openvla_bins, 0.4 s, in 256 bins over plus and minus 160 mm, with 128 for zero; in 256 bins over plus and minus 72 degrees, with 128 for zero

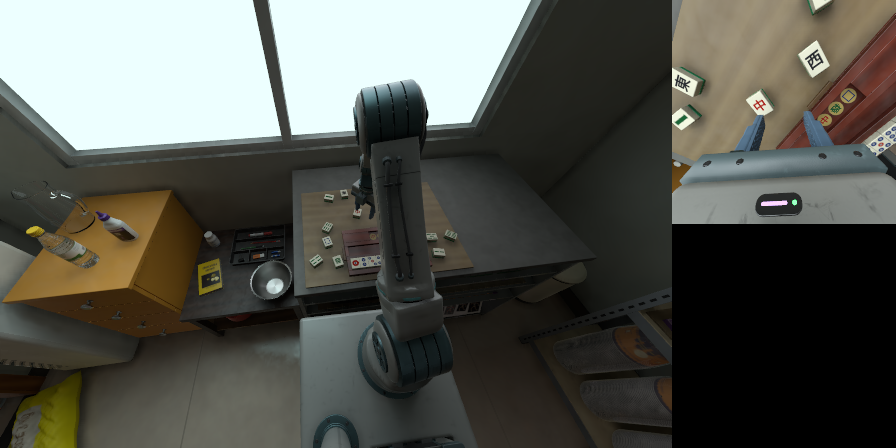R 111 -49 870, -1 61 79, 74 53 -41, 56. Base. Camera 735, 0 -61 -79

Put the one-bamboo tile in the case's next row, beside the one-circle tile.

63 84 162 128 111 105 129 128 128 128
